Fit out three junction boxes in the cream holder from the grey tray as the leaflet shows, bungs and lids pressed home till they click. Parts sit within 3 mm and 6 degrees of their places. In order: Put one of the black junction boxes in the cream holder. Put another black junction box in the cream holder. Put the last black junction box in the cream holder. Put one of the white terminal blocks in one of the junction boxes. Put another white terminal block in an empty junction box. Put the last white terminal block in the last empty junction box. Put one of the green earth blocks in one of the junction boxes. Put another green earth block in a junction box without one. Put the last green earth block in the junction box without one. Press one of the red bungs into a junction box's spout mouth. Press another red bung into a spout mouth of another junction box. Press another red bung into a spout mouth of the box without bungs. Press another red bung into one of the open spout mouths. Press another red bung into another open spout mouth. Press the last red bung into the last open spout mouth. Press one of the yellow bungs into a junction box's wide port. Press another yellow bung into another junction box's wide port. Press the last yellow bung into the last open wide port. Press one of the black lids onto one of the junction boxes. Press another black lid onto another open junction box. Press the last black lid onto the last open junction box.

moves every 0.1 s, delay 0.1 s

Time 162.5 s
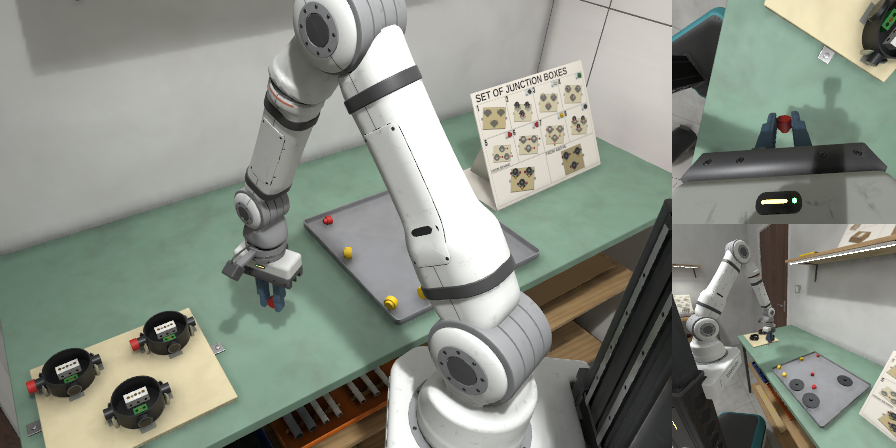C537 R463685425501600500412500547020e497546395

R451500465499510501500
R451500465499510501500
R451500465499510501500
R450500464500510501500
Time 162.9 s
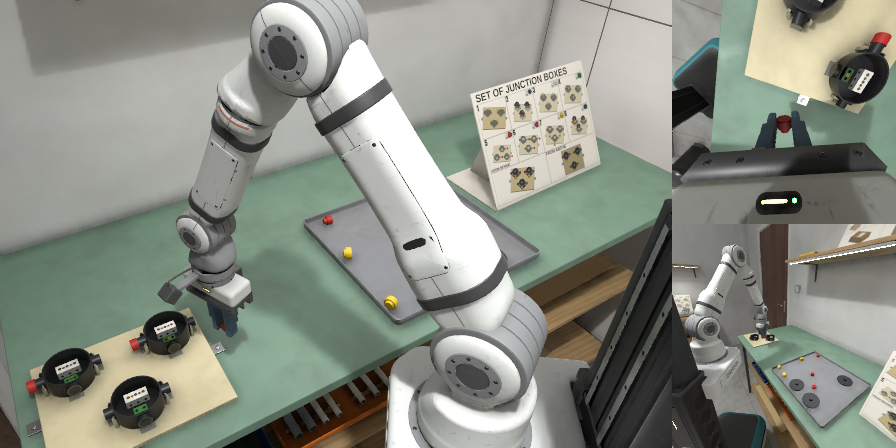C537 R444685410501600500419500559020e487549386

R451500465500510501500
R451500465500510500500
R451500465499510500500
R451500465499510501500
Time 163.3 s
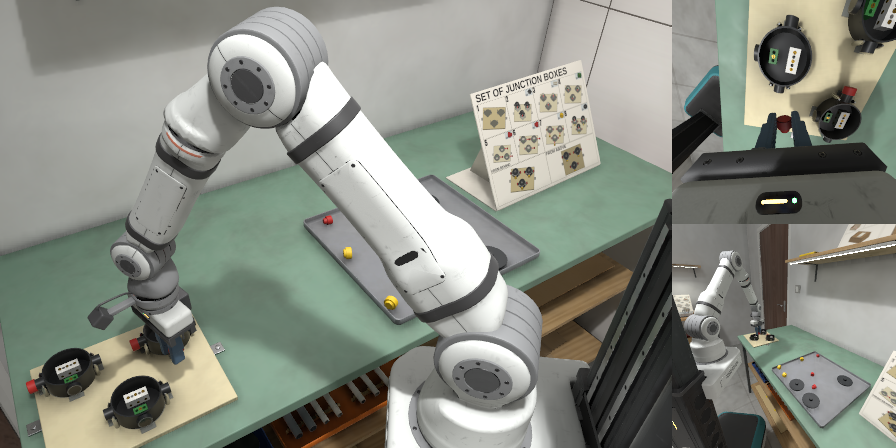C537 R424685396501600501428500570020e477554378

R453501465500510501500
R454503466500510501500
R458509469500510500500
R464516474500509500500
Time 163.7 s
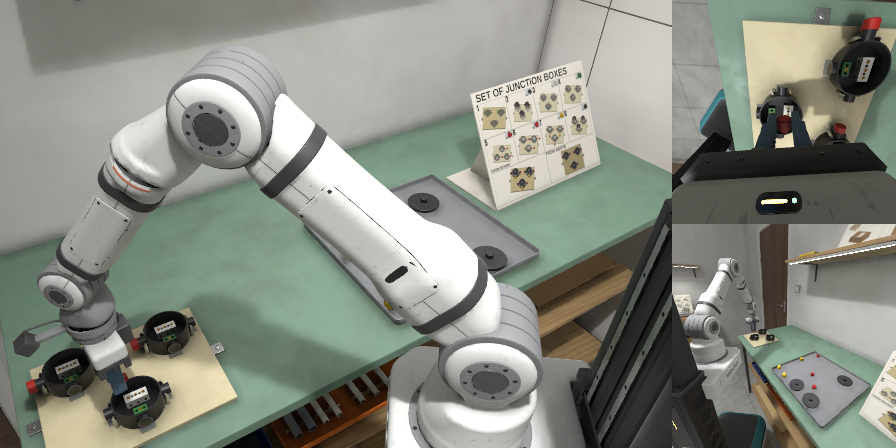C537 R405686382501600500439500579020e468562371

R479524484500506501500
R492528494500504501500
R500527500
R500523501
